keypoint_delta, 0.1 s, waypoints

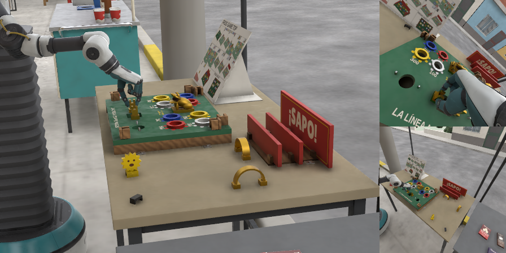R -216 520 1861, 2 100 1, 99 -2 17, 7, tips 16 31 124, 16 60 125, 7 45 63, -10 43 56, -22 42 51. Base. Camera 600, -1 31 95, 100 4 0

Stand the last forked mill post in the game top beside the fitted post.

R500496500504500501496500499t500498500i500501500m500500500r501499501l500500500 B500500500
